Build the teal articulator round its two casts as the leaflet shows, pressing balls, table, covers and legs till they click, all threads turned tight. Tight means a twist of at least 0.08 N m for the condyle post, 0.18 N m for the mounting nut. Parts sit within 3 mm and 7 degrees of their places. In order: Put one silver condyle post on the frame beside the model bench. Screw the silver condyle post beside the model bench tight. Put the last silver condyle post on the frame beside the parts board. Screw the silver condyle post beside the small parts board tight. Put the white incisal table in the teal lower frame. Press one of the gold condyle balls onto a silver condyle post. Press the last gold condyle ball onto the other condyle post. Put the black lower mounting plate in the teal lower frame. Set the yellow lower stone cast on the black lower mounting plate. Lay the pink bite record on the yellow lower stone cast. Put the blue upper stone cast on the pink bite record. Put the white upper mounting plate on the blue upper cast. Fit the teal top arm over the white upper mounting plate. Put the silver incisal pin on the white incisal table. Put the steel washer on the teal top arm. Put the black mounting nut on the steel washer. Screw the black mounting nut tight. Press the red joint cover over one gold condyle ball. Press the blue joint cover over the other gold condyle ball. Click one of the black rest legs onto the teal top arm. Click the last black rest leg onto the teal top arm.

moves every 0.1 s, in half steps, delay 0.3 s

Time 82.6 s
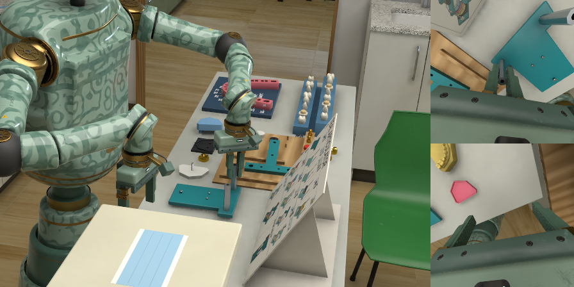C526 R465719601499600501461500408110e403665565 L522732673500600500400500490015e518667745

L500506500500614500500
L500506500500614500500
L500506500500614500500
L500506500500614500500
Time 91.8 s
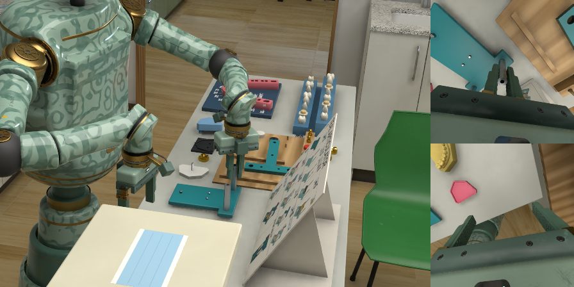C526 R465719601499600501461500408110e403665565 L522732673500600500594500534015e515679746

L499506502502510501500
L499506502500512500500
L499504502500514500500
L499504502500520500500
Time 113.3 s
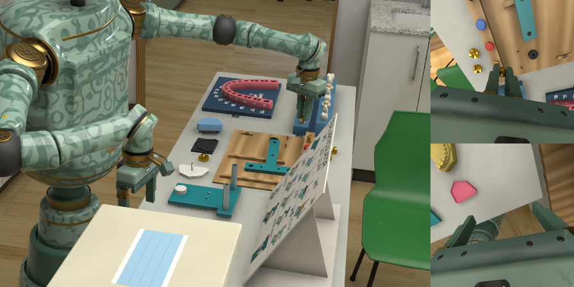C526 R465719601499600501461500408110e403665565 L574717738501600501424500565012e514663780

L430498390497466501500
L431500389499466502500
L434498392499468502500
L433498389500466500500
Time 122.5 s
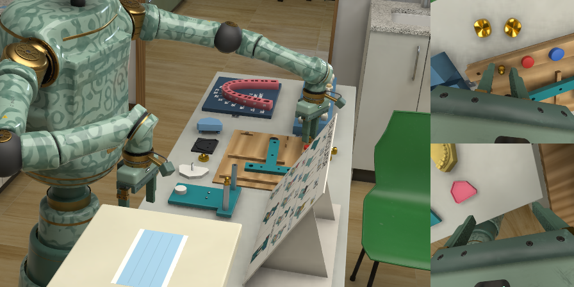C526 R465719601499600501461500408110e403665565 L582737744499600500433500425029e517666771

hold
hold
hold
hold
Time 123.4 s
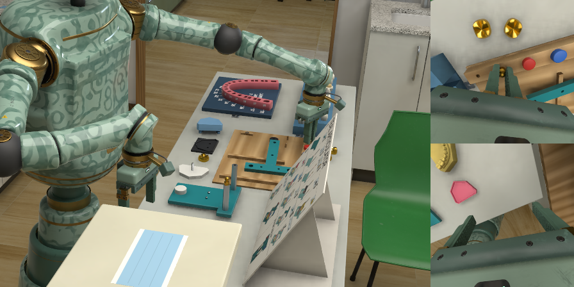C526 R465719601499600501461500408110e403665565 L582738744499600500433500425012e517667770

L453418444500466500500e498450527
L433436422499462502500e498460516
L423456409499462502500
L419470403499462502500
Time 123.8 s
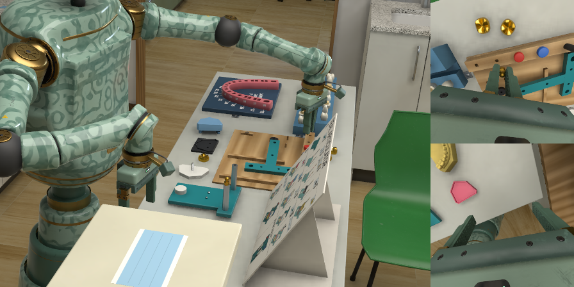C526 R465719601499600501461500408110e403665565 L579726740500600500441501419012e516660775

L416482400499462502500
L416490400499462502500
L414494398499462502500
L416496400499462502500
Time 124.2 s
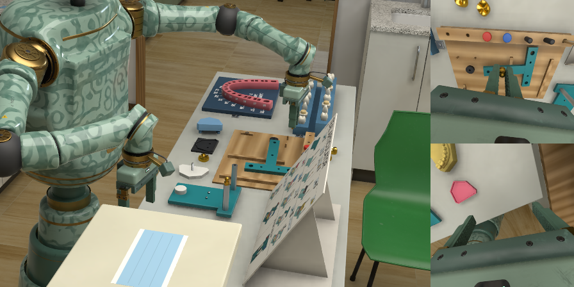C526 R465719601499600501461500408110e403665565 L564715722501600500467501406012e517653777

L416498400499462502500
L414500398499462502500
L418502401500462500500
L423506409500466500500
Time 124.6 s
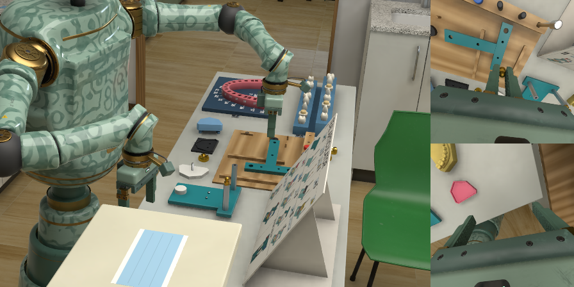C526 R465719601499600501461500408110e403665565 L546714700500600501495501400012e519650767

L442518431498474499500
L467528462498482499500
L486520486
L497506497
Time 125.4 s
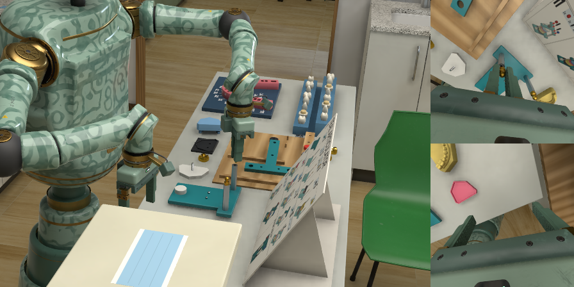C526 R465719601499600501461500408110e403665565 L523719673500600501530501405012e520648744

hold
L501498503
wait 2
L499500502
hold
L497502501
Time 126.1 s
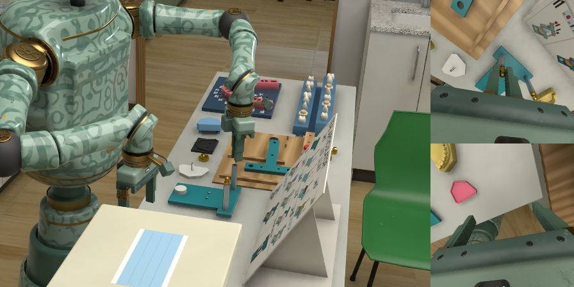C526 R465719601499600501461500408110e403665565 L524719673500600501530501405012e520648744

L494504500
L494508500
L496508500
L497508501
L500510500
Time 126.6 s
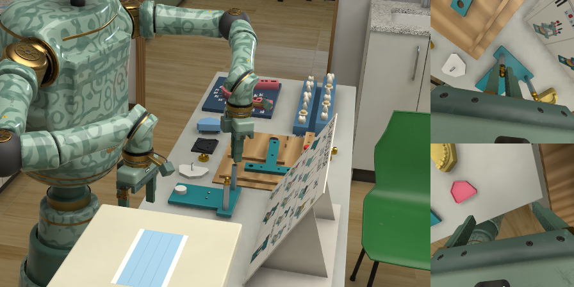C526 R465719601499600501461500408110e403665565 L523720674500600501530501405012e520649744

L500510500
L499494502
hold
hold
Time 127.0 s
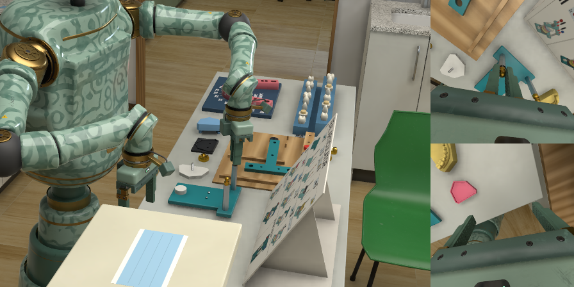C526 R465719601499600501461500408110e403665565 L523722674500600501530501405012e520650744

L498500499
hold
hold
L500500500
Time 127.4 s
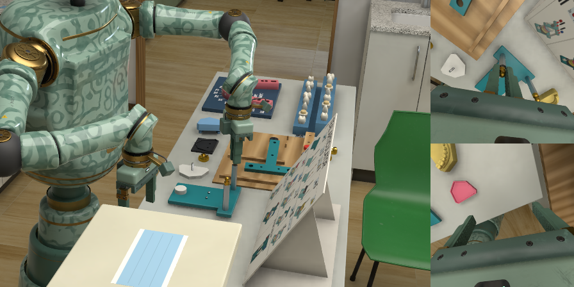C526 R465719601499600501461500408110e403665565 L523721674500600501530501405012e520649744

hold
L500502500
L501502498
hold
L500500500
L500502500
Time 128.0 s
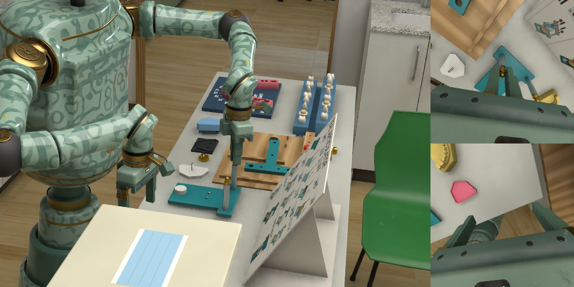C526 R465719601499600501461500408110e403665565 L523721673500600501530501405012e520650744

L500504500
L500506500
L500508500
L500506500
L500500500
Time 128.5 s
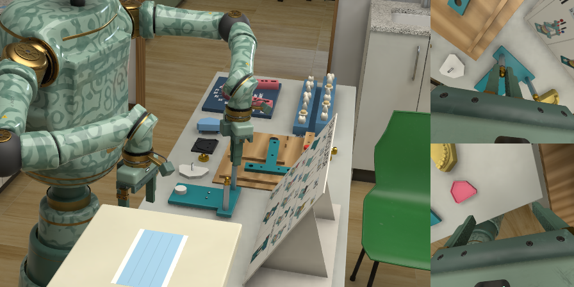C526 R465719601499600501461500408110e403665565 L523722673500600501530501405012e520650744

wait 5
L500504500
L498508499
L500512500
L500516500499500502500
L500518500
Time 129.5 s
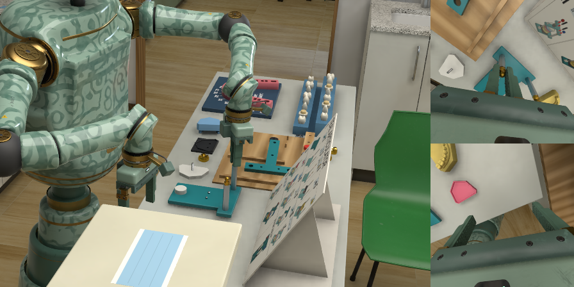C526 R465719601499600501461500408110e403665565 L523723673500600501530501405012e520650744

L500522500
hold
hold
hold
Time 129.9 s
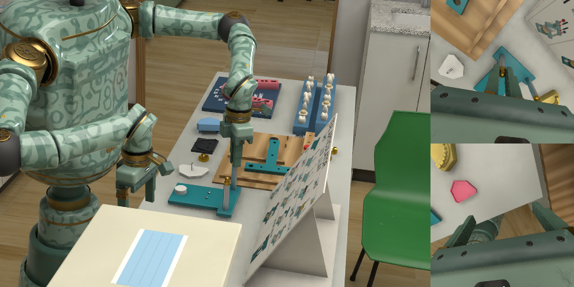C526 R465719601499600500461500408110e403665565 L523723673500600500530500405012e520651744

L500512500
L500502500500500500517
L500500500
hold
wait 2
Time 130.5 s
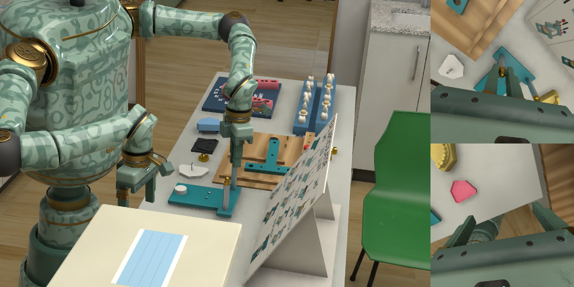C526 R465719601499600501461500408110e403665565 L523723673500600500530500405029e520651744

hold
L498478499
L495456507500500500540
L486454544500508500540
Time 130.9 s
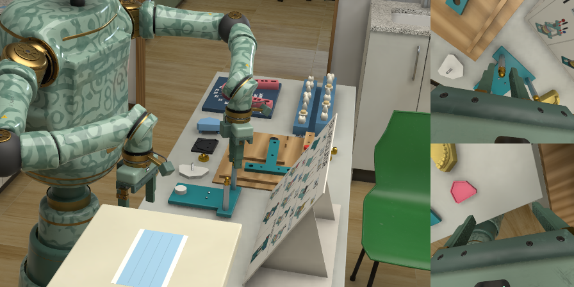C526 R465719601499600501461500408110e403665565 L523723673500600500530500405029e520651744

L475466583500516500540
L470482608500520500540
L467496618502520501536
L464504619501520503500
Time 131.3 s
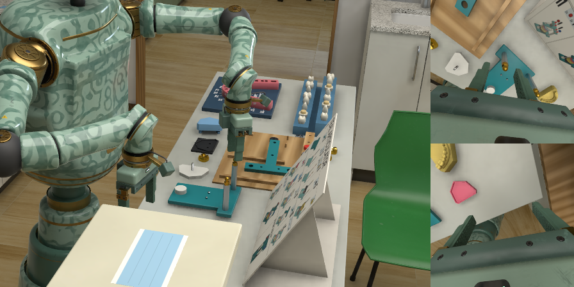C526 R465719601499600501461500408110e403665565 L522716677500600500528500404063e520646749

L466508620501522503500
L465514622502522501500
L464522619502520501500
L466532613502520501500
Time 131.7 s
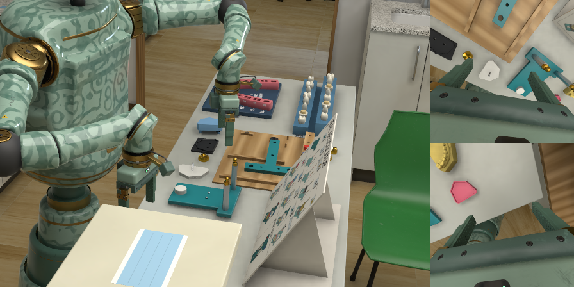C526 R465719601499600501461500408110e403665565 L514714704500600499511499401107e516645779

L467544611502520501500
L472562598502520501500
L477574579502520501500
L484568548502516501500
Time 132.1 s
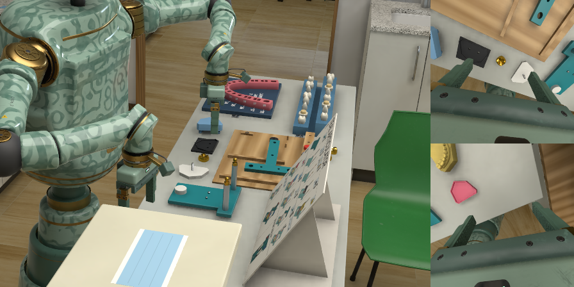C526 R465719601499600501461500408110e403665565 L508719726500600499498499400107e506649798

L492554521502510501500
L497530507
hold
hold
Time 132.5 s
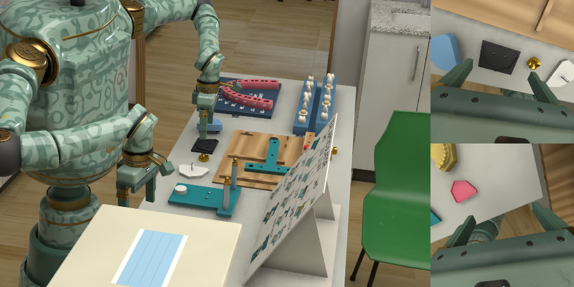C526 R465719601499600501461500408110e403665565 L503734744499600500483500402107e493656811

hold
hold
hold
hold
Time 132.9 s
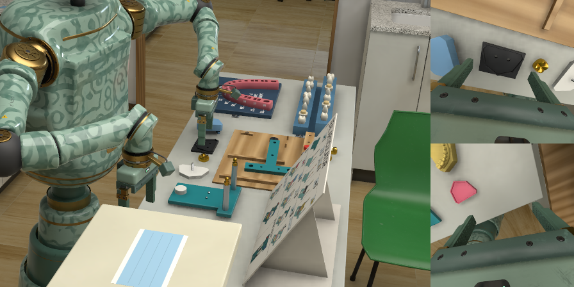C526 R465719601499600501461500408110e403665565 L503737744499600500482500402107e493656811

L501500498
hold
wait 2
L499518504500504500500
L500536506498508499500
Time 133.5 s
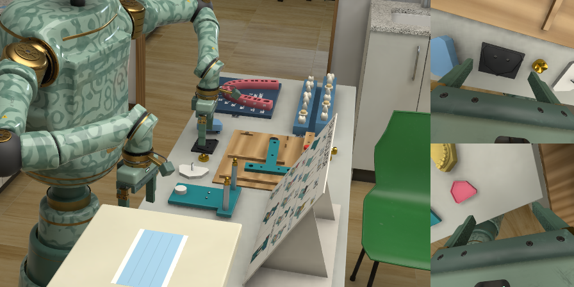C526 R465719601499600501461500408110e403665565 L503737744499600500482500402107e494656811

L500540504
L499534502500502500500
L499518502
L500504500
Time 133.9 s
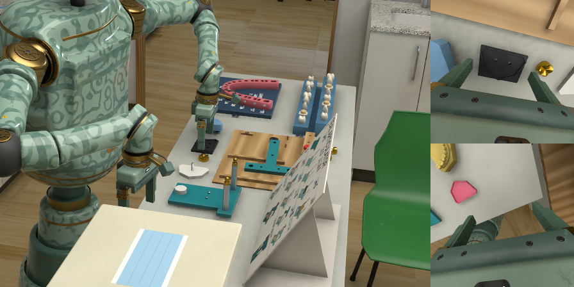C526 R465719601499600501461500408110e403665565 L503743745499600500478499402107e494658810

hold
L500500500500500500460
L500500500500500500460
L498500499500500500460
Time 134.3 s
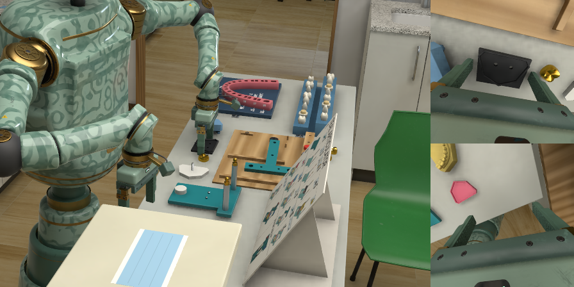C526 R465719601499600501461500408110e403665565 L503745745499600500478500402107e495659810

L497500501500500500490
L499498502500500500490
L500500500500500500490
L500500500
hold
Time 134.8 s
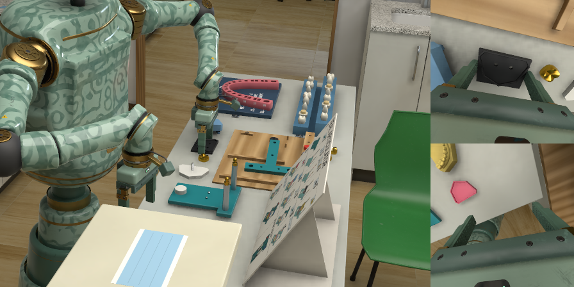C526 R465719601499600501461500408110e403665565 L503746745499600500478500402089e495659810

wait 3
L500494500
L500484496
L499462474
L500444449
L501450413
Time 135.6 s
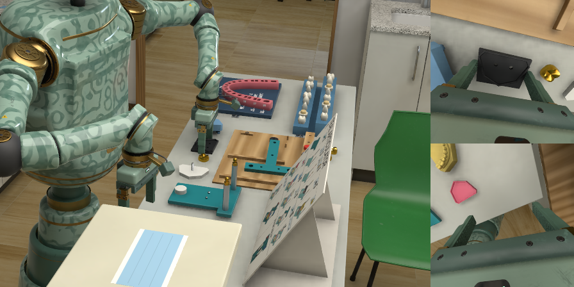C526 R465719601499600501461500408110e403665565 L503745745499600500478500402089e495658810

L501466383e584496395
L502482370e584498373
L500492370e569500368
L500498370
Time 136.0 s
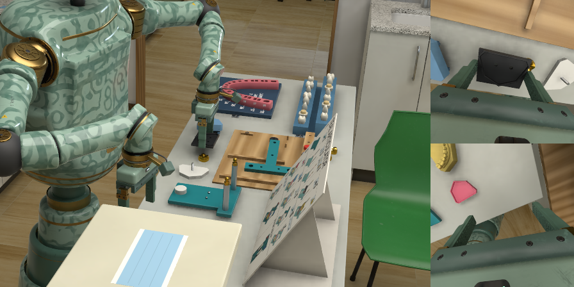C526 R465719601499600500461500408110e403665565 L503736734499600500478500402089e502657802

L500498370498498499500
L500498370
L502500370
L502502370
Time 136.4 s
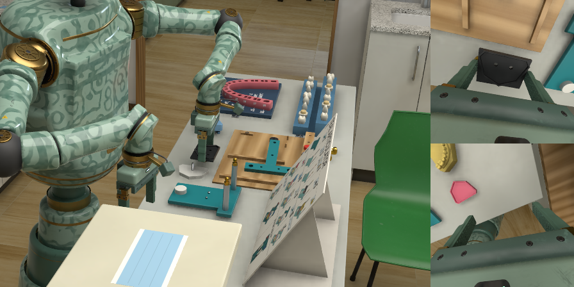C526 R465719601499600500461500408110e403665565 L503734706499600501478501402089e517657773

L501508379
L501520413
L502528449
L501520479
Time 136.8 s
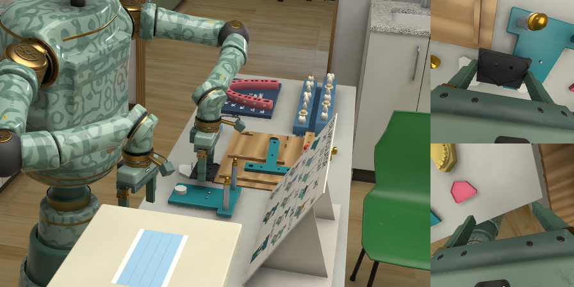C526 R465719601499600500461500408110e403665565 L503734677499600501479501402089e520658745

L501508496
hold
hold
hold
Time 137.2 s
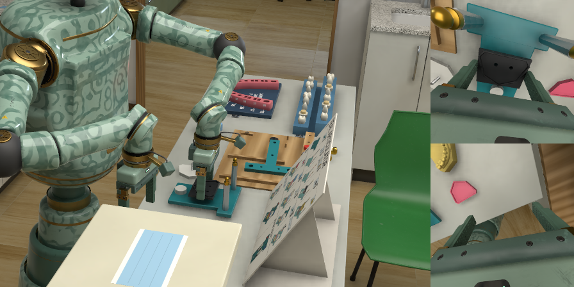C526 R465719601499600501461500408110e403665565 L503738664499600500479500402089e517662732

hold
L499500502
hold
L499500502
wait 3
L498502499
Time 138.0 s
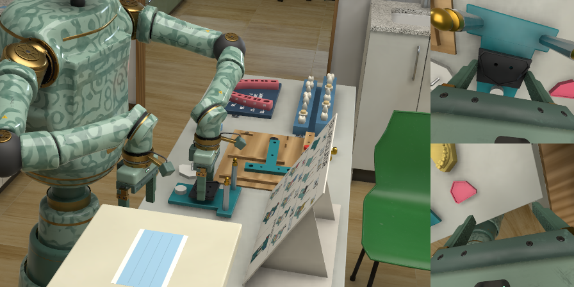C526 R465719601499600501461500408110e403665565 L503738664499600500479500402089e517663733

L494506498499500502500
L494508498
L496510499
L497512501
L499510502
L500506500
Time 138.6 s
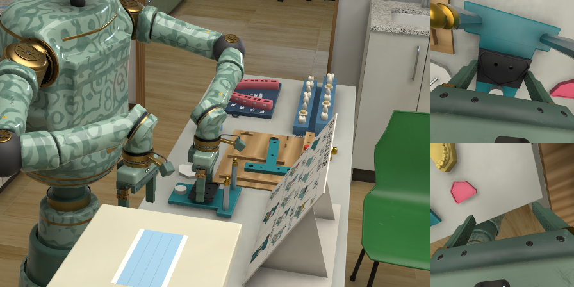C526 R465719601499600501461500408110e403665565 L503740664499600500479500402089e517663732

hold
L500502500
hold
L500500500
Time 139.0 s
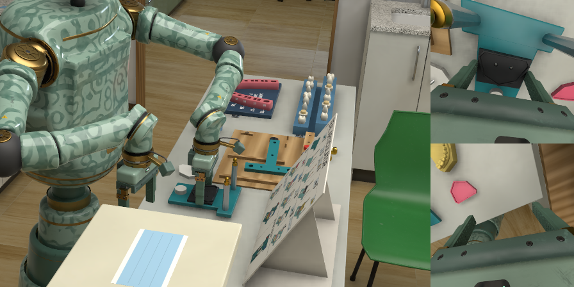C526 R465719601499600501461500408110e403665565 L503742664499600500479500402089e516665732

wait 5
L499500502500500500510
L499498502
hold
hold
L500498500500500500507
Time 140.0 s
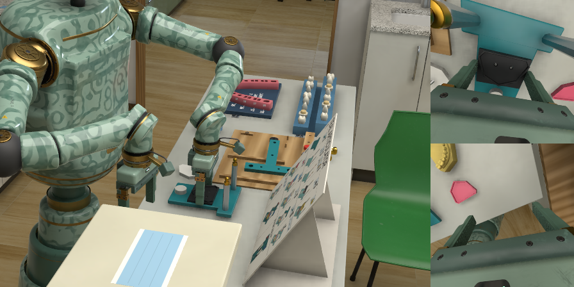C526 R465719601499600501461500408110e403665565 L503742664499600500479500402099e517665732

hold
hold
hold
R519496507500482500484 L498492499
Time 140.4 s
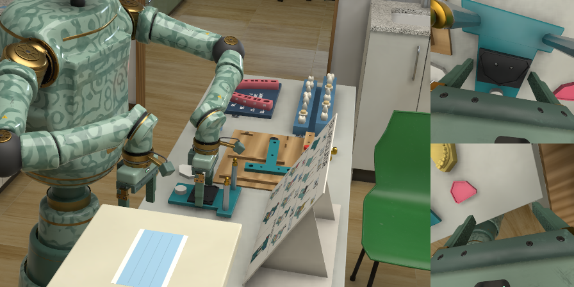C526 R465719601499600501461500408110e403665565 L503741664499600500479500402106e517665732

R543492512500460500500 L500480504
R573494521500436500500 L509456521
R598498528498416499500 L521436542
R608502532498406499500 L534434568
R611510533498402499500 L545442591
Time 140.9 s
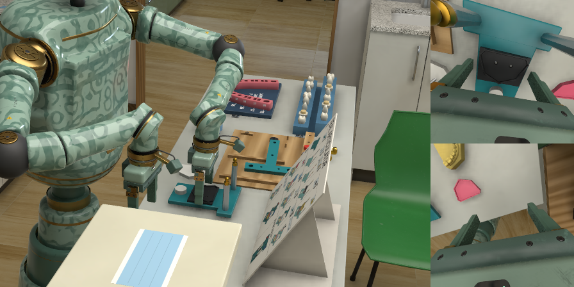C526 R470718602499600501475500403094e408666565 L503739664499600500479500402106e517663732

R606524531499404497500e588546563 L548454601
R596536528501408498500e575552569 L553460605
R561544519501428498500 L553468605500502500500
R531542509499448497500 L551470609
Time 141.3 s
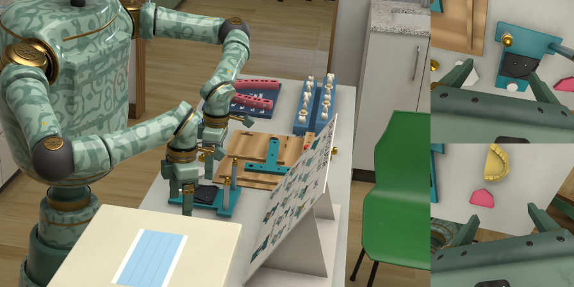C526 R492719609499600500541501409094e429672574 L510726677499600500479500402106e520654747

R510526502497474497500 L551472609
L553476610
R500500500 L553480610503500499500
L554480608
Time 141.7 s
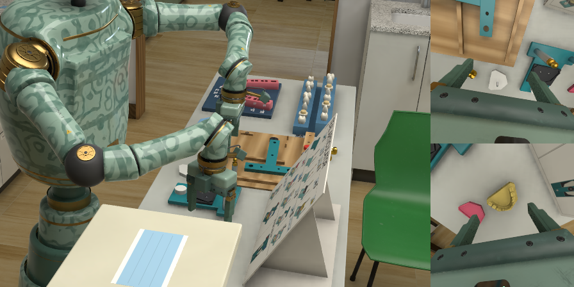C526 R507728613499600501583501444094e440681586 L521719700499600499478499402106e518649772

L554480608
L549484602
L536488580
L525492554
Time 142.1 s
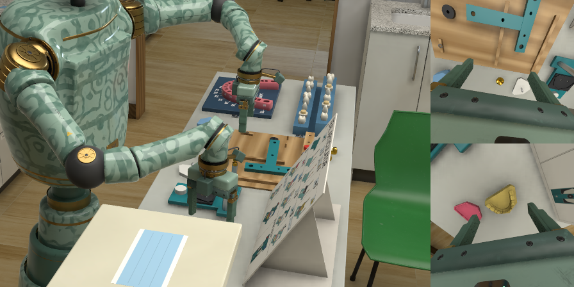C526 R507729613500600500585500447094e440682586 L533714724500600499478499402106e510648792

L513494528
hold
hold
L500500500
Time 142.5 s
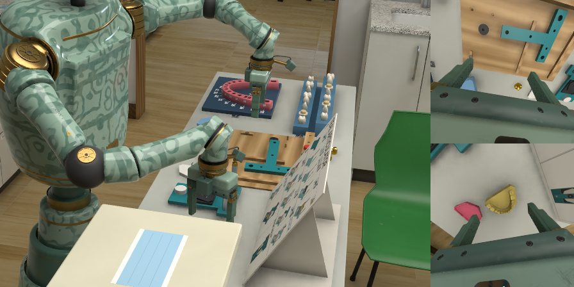C526 R507729613500600500585500447094e440682586 L542711742499600500478499402106e502648803

R499502502 L500500500500502500500
R500516504
R499534508502498501500
R499550508
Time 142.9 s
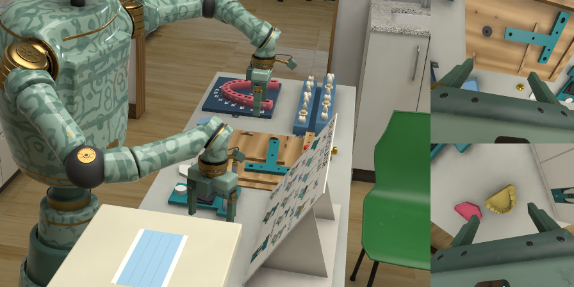C526 R507729613500600500585500447094e440682586 L542711742500600500478500402106e502648803

R500558504
R499550502
R499536502
R500518500
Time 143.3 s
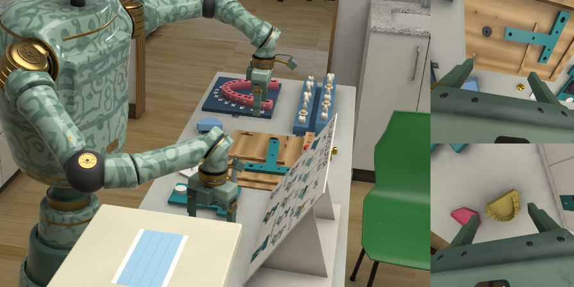C526 R507738614499600501585501448094e440686588 L542711742499600500477500403106e502648803

R498506499
hold
hold
R500498500500500500460
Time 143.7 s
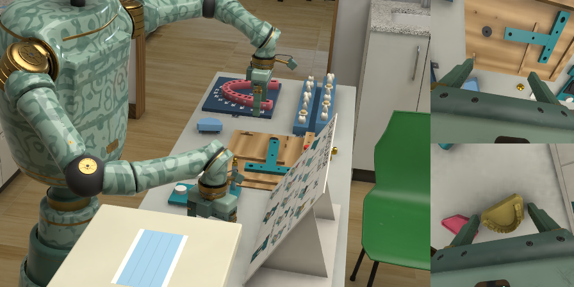C526 R507745614499600501585501448094e439690591 L542711742499600500477500403106e502648803

R500498500500500500460
R500500500500500500460
R498500499500500500490
R497500501500500500490
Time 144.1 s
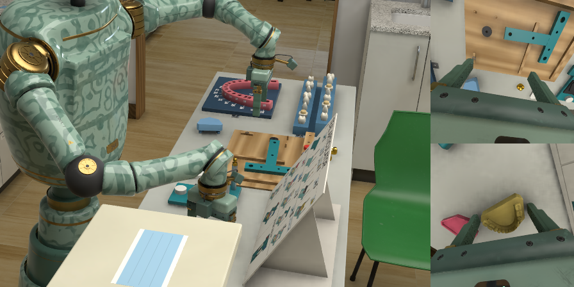C526 R507745614499600501585501448077e439690591 L542711742499600500477500403106e502648803

R499500502500500500490
hold
R500500500
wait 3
R498494499
R499484504500506500500
R499464525500532500500
R498448551500560500500
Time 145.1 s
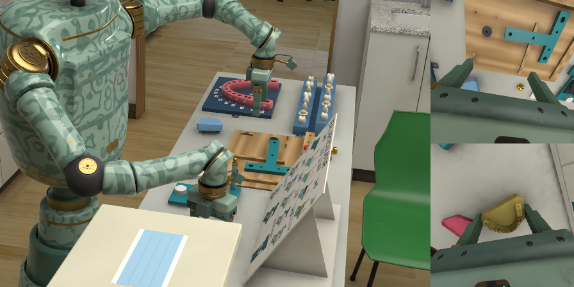C526 R507745615499600501585501448077e439690591 L542711742499600500477500403106e502648803

R496454584500582500500
R496470607500596500500e541484528
R496484620500600500500e547490541
R493494621502598501500e548490548
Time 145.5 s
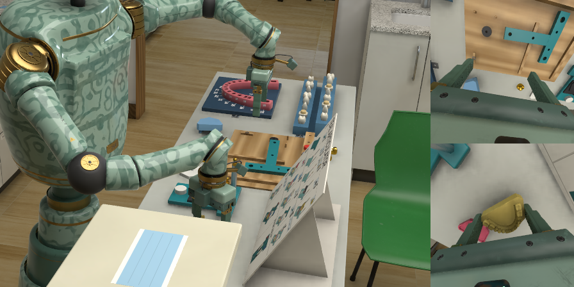C526 R507737622500600500565500424077e443685591 L542711742499600500477500403106e502648803

R493496621502600501500e548488554
R494498613502596501500
R496508586502572501500
R497514552503546499500
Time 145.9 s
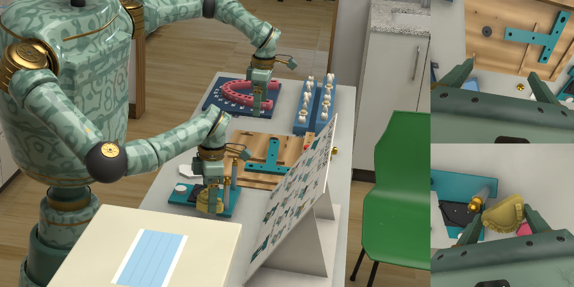C526 R506734648499600500496500400077e453683601 L542711742499600500477500403106e502648803

R499510525503524499500
hold
hold
hold
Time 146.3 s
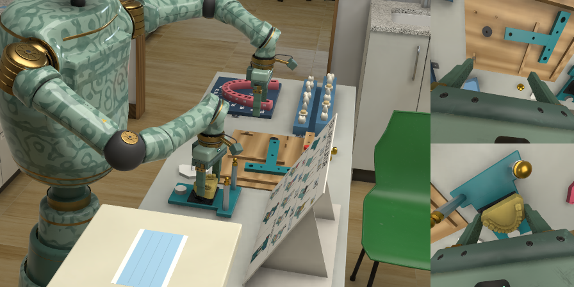C526 R505736663499600501453500412077e458682608 L542711742499600500477500403106e502648803

R497500501498500499500
R497502503497500497500
R497504507497498497500
R498506506
